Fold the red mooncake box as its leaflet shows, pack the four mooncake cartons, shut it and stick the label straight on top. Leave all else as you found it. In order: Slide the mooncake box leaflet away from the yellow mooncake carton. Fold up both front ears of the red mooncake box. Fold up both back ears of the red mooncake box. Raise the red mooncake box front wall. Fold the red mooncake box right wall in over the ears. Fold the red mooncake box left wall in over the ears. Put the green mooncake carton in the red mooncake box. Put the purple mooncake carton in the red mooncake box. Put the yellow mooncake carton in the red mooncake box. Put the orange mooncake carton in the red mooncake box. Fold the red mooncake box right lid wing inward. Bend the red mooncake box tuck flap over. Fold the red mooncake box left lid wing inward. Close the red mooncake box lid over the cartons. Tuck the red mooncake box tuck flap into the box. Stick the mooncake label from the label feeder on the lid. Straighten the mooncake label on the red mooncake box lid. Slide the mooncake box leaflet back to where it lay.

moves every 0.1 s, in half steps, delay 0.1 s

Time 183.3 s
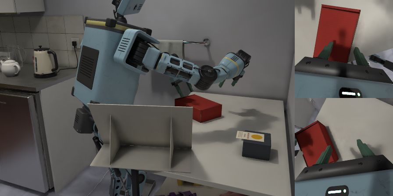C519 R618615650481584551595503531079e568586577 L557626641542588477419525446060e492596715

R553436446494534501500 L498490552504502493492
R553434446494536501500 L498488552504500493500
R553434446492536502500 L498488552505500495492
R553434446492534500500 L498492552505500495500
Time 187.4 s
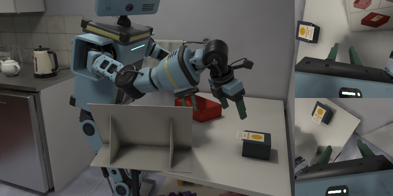C519 R570583462540589522538505408079e486564485 L549621556518584448413538531035e559593657

hold
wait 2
E501500
E516500
E544501
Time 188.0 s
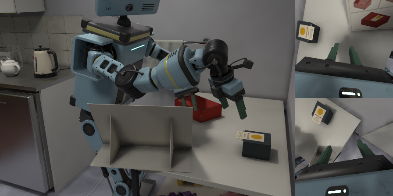C519 R570583462540589522538505408079e486564485 L549621556518584448413538531035e559593657

E578501
E610501
E631501
E640501
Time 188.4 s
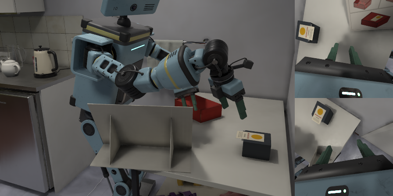C519 R570583462540589522538505408079e486564485 L549621556518584448413538531035e559593657

E635500
E615500
E584500
E549500
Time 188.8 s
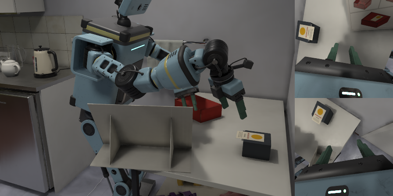C519 R570583462540589522538505408079e486564485 L549621556518584448413538531035e559593657

hold
hold
hold
hold
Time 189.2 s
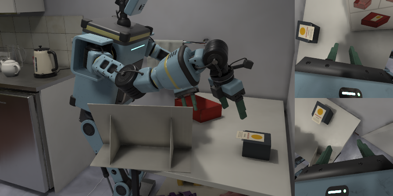C519 R570583462540589522538505408079e486564485 L549621556518584448413538531035e559593657

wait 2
L543504486494502485500
L585510473488504469500
L603512469485504464500
L603512467485504464500
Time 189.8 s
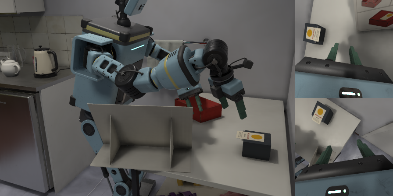C519 R570583462540589522538505408079e486564485 L558622554526579445418548530035e559593658

L601510467485504464500
L599510467485504462500
L595508470485502464500e497504494
L585506473488502467500
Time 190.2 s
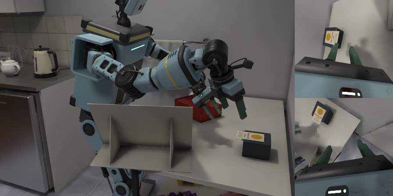C519 R570583462540589521538505408079e486564485 L580624547544563436435571526035e559594659

L556504483491502479500
L525502493495502489500
L508500497
hold
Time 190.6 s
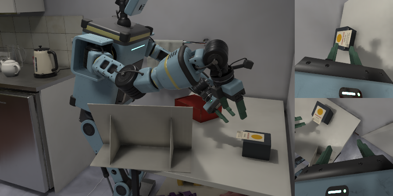C519 R570583462540589522538505408079e486564485 L592625543553551432448583522035e558594657

hold
hold
L501512496494500487500
L503524492488500471497
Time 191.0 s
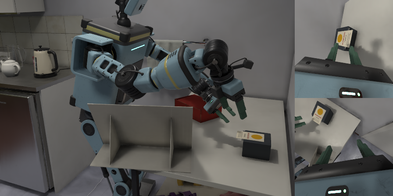C519 R570583462540589522538505408079e486564485 L593625543554549432450584521035e558595657

L501530492486500466500
L501526492483500464500
L501528492485500464500
L502528488486502466496
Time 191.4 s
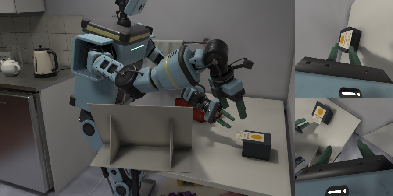C519 R570583462540589522538505408079e486564485 L594632541564527428472595511032e551606657

L511524476489502475500
L520518467494500487500
L526512464
L524510467
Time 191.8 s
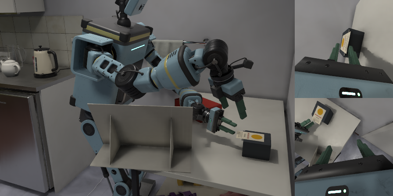C519 R570583462540589521538505408079e486564485 L597636535566513426487599505028e542613650

L516504480
L505500493500500500497
L500500502500500500497
L500500502500500500475
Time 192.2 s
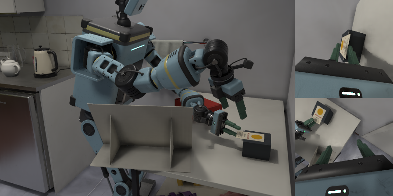C519 R570583462540589522538505408079e486564485 L600637532566512426487599505025e540612644

hold
hold
hold
L500496500
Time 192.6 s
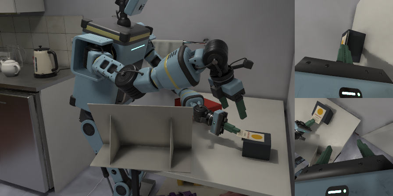C519 R570583462540589522538505408079e486564485 L600637532566512426487599505000e540612644

L496480501
L490464503
L489456505
L491454505e524482517
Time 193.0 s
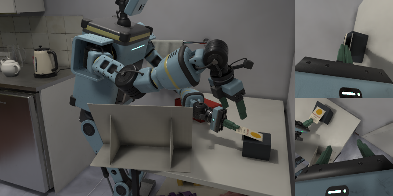C519 R570583462540589522538505408079e486564485 L598632532566512426487599505000e542611646

L490456503
L492462503
L494476501
L498488500
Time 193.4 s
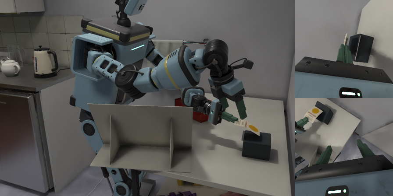C519 R570583462540589522538505408079e486564485 L596623533566512426487599505000e546608649

hold
hold
hold
R502478516500492500486 L498474502500498500500
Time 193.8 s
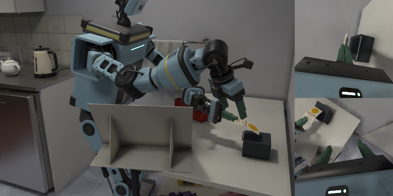C519 R570583462540589522538505408079e486564485 L596623533566512426487599505000e547608650

R502458532498484500471 L497448504500496500500
R503450538498480500500 L497438504500496500500
R502458532498482500500 L496450502
R503472520500488500500 L498466500500498500500
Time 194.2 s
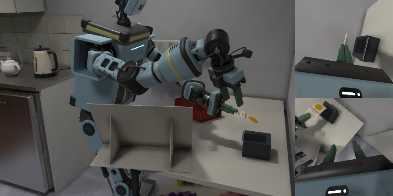C519 R570575468537590525548504413050e488561486 L595613534568513428487599505000e549605650

R501486510500494500500 L500484500
L500494500
hold
hold
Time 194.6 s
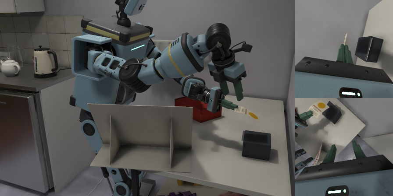C519 R570572470536590526552504415050e489559487 L595609534568512428487599505000e551603651

hold
B500500504
B499501514
B497502528
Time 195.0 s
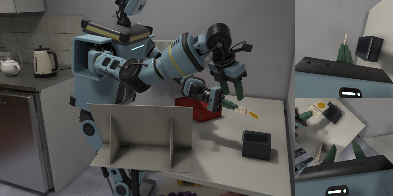C519 R571572471536590526553504415050e490559487 L596609535569512429487599505000e551603651

B495503542
B494504554
B494505564
B493505570
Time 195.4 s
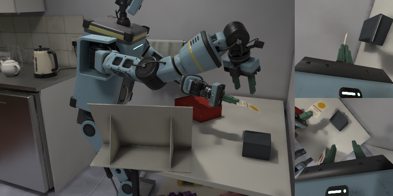C519 R589572490532589531564504423050e503559493 L604609557578512439487599503000e545603663

B492505574
B492505573
B493505568
B494504561
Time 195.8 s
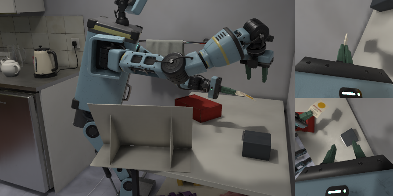C519 R610572525524590537579504439050e526559510 L611609594589512457486599500000e530603685

B495503551
B496503539
R501500498500500500500 B498502525
L500500500500498500500 B499501510
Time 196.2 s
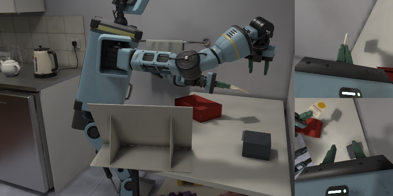C519 R621572550519590540587504450050e541559524 L611609618595512470486599498000e517603698

hold
hold
hold
hold
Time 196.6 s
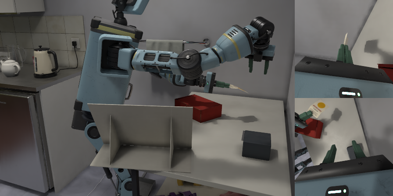C519 R621572551519590540587504451050e542558526 L611609619595512471486599498000e516603699

hold
R488522540498488499500 L475506507500494500500
R477544579498474499500 L454510514500488500500
R469556598498468499500 L443510518500486500500
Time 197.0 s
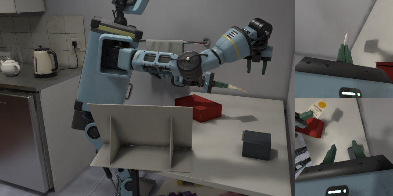C519 R619575557516590540590503456050e542560527 L608610620596513474486599498000e515604699

R470552596498466499500 L444504516500484500500
R468558595496464498500 L442504515500484500500
R467560592496464498500 L443504514500484500500
R466560590497464501500 L442504515500484500500e478522500
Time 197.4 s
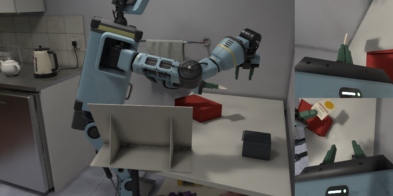C519 R613587577507591541598501480050e543570531 L596611624598513485486599496000e509611701

R464558589497464501500 L442506515500484500500
R464558589496462499500 L443512518501484498500
R465558585496462498500 L446518517501484498500
R464558585496462499500 L449524518500484500500
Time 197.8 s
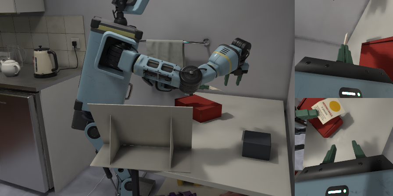C519 R605600596497592539600500508050e544578539 L583613627599513497487599495000e503616701

R463556586496462498500 L451528519500484500500
R463556586496460498500 L455534521500486500500
R464554585496462499500 L459538520500488500500
R466550583496464498500 L466542521500488500500e474516505
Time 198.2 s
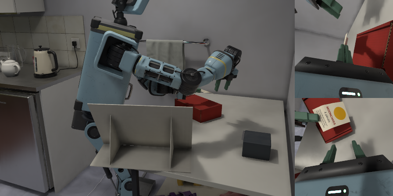C519 R597612615488593534593499536050e544583550 L573620631599513507488599493000e496622700

R469542576497468501500 L473540519500490500500
R480526550498478499500 L482528512
R492512520498490499500 L491514505500498500500
R498504504
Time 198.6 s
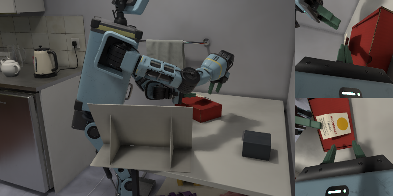C519 R591620628482594529584500554050e545585562 L568627635598513513488599492000e491625701

hold
hold
hold
R480512522504502500481 L491516494500502500500
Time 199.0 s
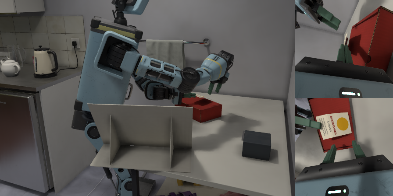C519 R591620629482594528584500554050e545585563 L568627635598513513488599492000e491625701

R459524544508502501463e488528497 L485530490500504500500
R449530553509502504500 L484532491500504500500
R452526550510502502466 L491522496
R457532547508502501500 L495518496500502500500
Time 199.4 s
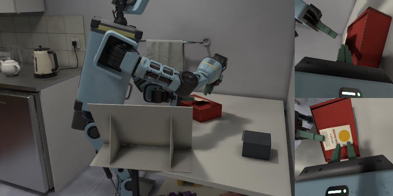C519 R583625637481592533585499553013e543590563 L565632633599513511488599493000e489626701

R465534538506502502500 L497516497
R481534520504500502500 L496514498
R493536506 L496514499
R498530499 L497508497
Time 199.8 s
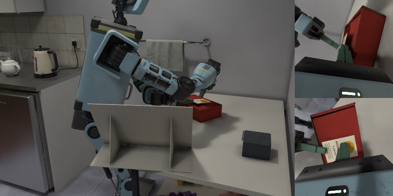C519 R577632644480591537585497552000e539596565 L564635633599513510488599493000e488627701

R498524499
R500520500 L500500500
R500520500 L501500503500500500510
R500516500 L502498501500500500508
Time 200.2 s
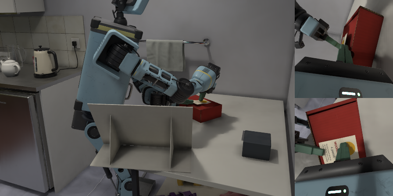C519 R577637643480591537585497552000e538598565 L564636632599513510488599493000e487627701

L500494500500500500509
L500496500500500500500
L497496501
L483494500
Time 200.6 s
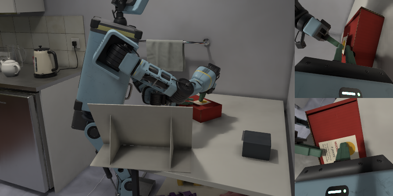C519 R577637643480591537585497552000e538598565 L564635632599513510488599493012e487627701

L465494497e490506503
L457494495e488506504
R500510500500500500510 L458492496500500500508
R500498500500500500508 L471488503
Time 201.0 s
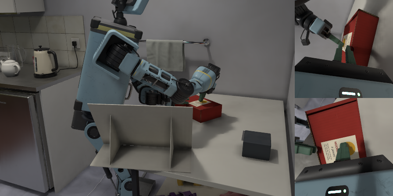C519 R577637643480591537585497552000e538599565 L556634632599513510488599493012e485628701

R498488499500500500525 L485486511500500500511
R494486498500500500500 L490484513
R493490495500500500535 L489484511501500498508
R491496494 L487484510
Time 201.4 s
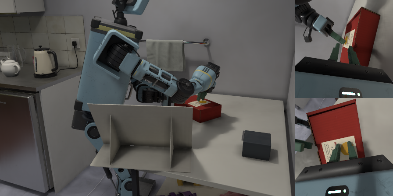C519 R576635643480591538585497552030e538598564 L552631634599513510488599493034e483629704

R491498494500500500526 L488484513500498500507
R491500494 L488484513
R493500497500500500524 L489484511500500500508
R493498495 L489484511
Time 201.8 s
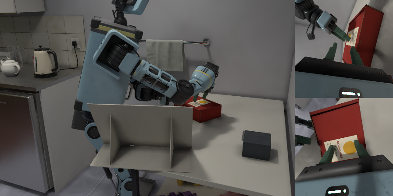C519 R574635642480591538585497552071e537599562 L550627636599513510488599493049e482629706

R491500494 L490486513
R494508498 L494492509
R498516499
R500518500
